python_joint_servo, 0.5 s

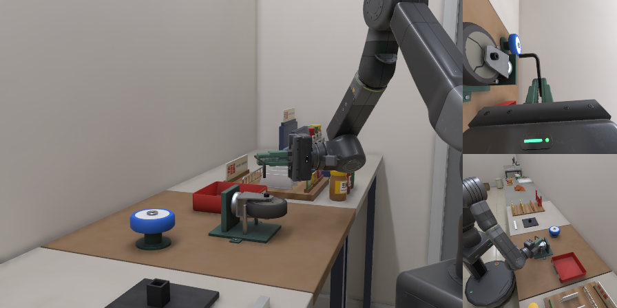R joints 11 56 81 93 86 -49, 607 127 172, 27 96 -1, -4 2 100, 6. Torso joints 505. Base. Camera -367 689 375, 88 -43 -17, -44 -90 -1
arm.servo_j([0.185, 0.981, 1.406, 1.631, 1.503, -0.860])
arm.gripper.move(0.006)
torso.move(0.505)
base.move(0.000, 0.000, 0.000)

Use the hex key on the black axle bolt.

arm.servo_j([0.206, 1.041, 1.425, 1.662, 1.504, -0.898])
arm.gripper.move(0.000)
